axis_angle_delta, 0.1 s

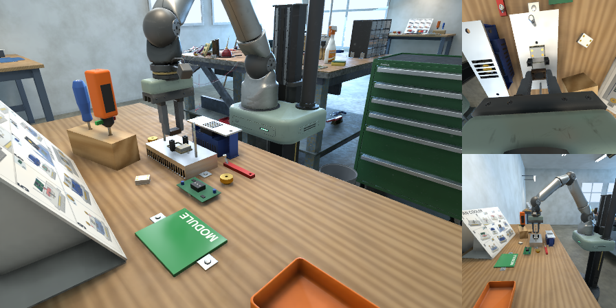R 531 157 86, 0 0 -100, 100 -1 0, 29. Base. Camera 874 744 321, -61 -67 -42, -73 68 -2

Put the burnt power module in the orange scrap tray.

position: 0.3 0.5 3.3; rotation: 0.29 0.59 -0.75 0.2; gripper: 0.0
